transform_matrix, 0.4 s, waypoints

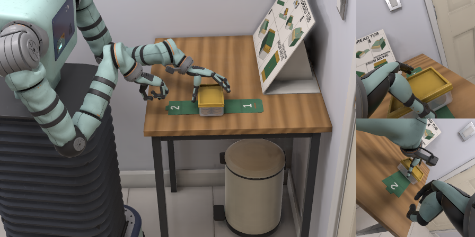R 345 29 872, 6 0 -100, 99 13 6, 5, tips 15 26 91, 15 52 91, 5 36 63. L 512 108 846, 31 -38 -87, -95 -19 -26, 81, tips 13 20 99, 18 -98 100, 3 -96 102. Base. Camera 689 -1441 1868, -15 80 -58, 99 15 -5
right matrix: -0.129 0.990 0.057 0.345 0.992 0.129 0.004 0.029 -0.003 0.057 -0.998 0.872; gripper: 0.005; thumb: 0.015 0.026 0.091; index: 0.015 0.052 0.091; middle: 0.005 0.036 0.063
left matrix: 0.071 -0.948 0.312 0.512 -0.905 -0.192 -0.379 0.108 0.419 -0.255 -0.871 0.846; gripper: 0.081; thumb: 0.013 0.020 0.099; index: 0.018 -0.098 0.100; middle: 0.003 -0.096 0.102
base: 0.000 0.000 0.000

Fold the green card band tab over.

right matrix: -0.129 0.990 0.058 0.345 0.992 0.129 0.004 0.029 -0.004 0.058 -0.998 0.872; gripper: 0.006
left matrix: 0.017 -0.963 0.269 0.518 -0.925 -0.118 -0.362 0.110 0.380 -0.243 -0.893 0.886; thumb: 0.013 0.032 0.088; index: 0.018 -0.110 0.090; middle: 0.003 -0.110 0.092
